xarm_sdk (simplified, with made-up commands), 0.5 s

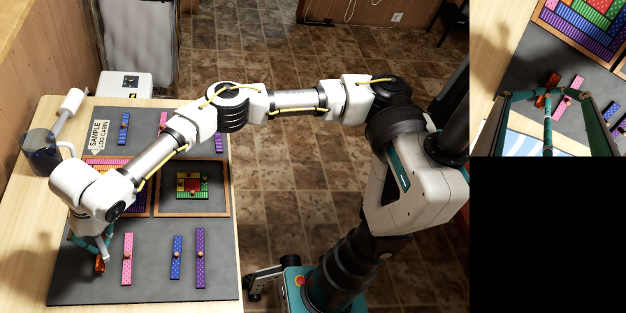R 733 30 57, 0 0 -100, -100 0 0, 9, tips 0 -12 199, 9 5 200, -9 6 200. Base. Camera 530 456 953, -13 -63 -77, -99 7 11
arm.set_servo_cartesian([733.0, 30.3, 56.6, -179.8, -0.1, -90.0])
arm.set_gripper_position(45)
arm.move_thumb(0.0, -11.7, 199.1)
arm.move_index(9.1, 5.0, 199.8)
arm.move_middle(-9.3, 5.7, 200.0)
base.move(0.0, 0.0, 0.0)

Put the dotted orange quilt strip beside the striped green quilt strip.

arm.set_servo_cartesian([659.8, -71.1, 78.7, -180.1, 0.1, -90.0])
arm.set_gripper_position(0)
arm.move_thumb(0.0, -8.1, 198.0)
arm.move_index(2.7, 1.4, 197.5)
arm.move_middle(-2.9, 2.0, 197.6)
base.move(0.0, -0.2, 0.0)
